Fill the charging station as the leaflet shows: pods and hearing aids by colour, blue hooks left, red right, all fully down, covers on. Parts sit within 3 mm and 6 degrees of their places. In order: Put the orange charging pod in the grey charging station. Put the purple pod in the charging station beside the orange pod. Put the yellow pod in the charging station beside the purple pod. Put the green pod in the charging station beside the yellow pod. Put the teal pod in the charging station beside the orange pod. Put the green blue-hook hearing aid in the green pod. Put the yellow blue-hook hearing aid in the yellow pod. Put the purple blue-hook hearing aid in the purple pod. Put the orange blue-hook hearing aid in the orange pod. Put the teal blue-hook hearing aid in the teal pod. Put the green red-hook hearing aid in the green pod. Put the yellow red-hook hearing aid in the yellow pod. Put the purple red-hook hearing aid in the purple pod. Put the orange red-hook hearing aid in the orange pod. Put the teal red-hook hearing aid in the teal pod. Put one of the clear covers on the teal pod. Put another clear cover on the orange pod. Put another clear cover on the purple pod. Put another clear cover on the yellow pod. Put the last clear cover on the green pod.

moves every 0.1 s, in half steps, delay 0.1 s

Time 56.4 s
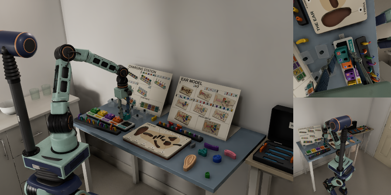C523 R456709677499600501433500425049e389597639

R504518493
R500508500
hold
hold
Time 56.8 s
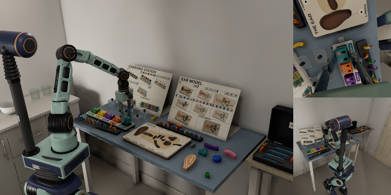C523 R457713675500600500433500425049e390598640

R500500500
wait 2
R500512500
R498524501
R498528501
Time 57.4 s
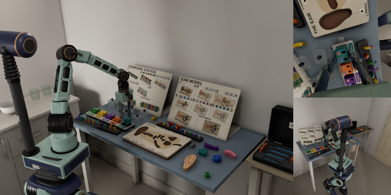C523 R457716675500600500433500425049e391599642

R500524500
R500520500
R500514500
hold
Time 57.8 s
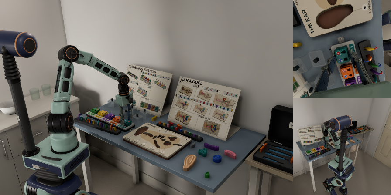C523 R457720675500600500433500425049e392600644

R500504500500500500500
hold
hold
R500504500500500500510
R500504500500500500509
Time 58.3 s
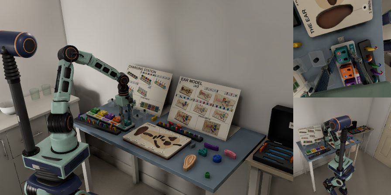C523 R457720675500600500433500425049e392600644

hold
hold
R500490500
R500476500
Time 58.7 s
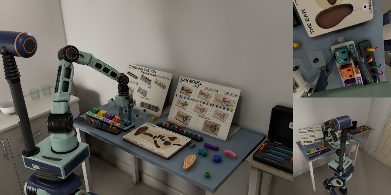C523 R457720675500600500433500425058e392600644

R491460498500512500500
R476448495500534500500
R453454488500562500500
R433476484500588500500
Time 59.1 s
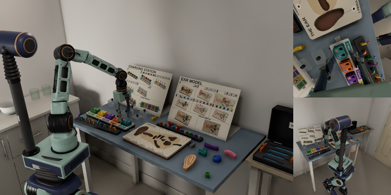C523 R453711675500600501421501438058e388597639

R424496482499602502500e445484468
R424500482499606502500e446488470
R427500485499600502500e451488466
R435500485498590501500e456492471
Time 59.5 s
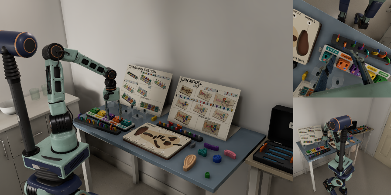C523 R435709670500600501402500518058e374592628

R449500490498572501500e462498482
R465500493501548502500e462504496
R478500496501528502500e463508510
R489500497498514501500e473510516
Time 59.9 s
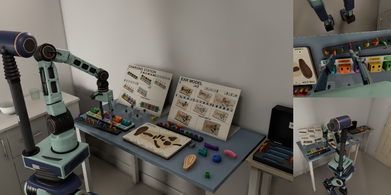C523 R427709668500600501416500555058e366593626

R496500499498506501500e485508513
R498500501e493504506
hold
R500500500500500500500
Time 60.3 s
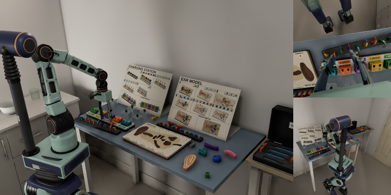C523 R426709668500600500418500558058e363594628

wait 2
R500510500500500500460
R500520500
R502524499
R500524500500502500500
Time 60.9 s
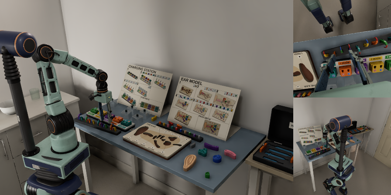C523 R426712668500600500418500558042e364594630

R500526500
R500526500
R500522500
R500516500
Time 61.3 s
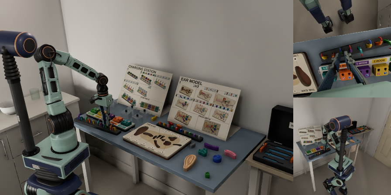C523 R426718668500600500419500558018e365596634

R500508500
hold
hold
hold
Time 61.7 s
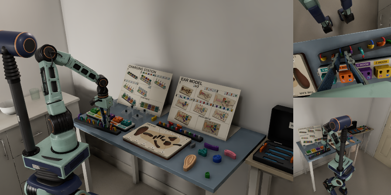C523 R426719668500600500419500558018e365596635

R500500500500500500482
hold
hold
hold
hold
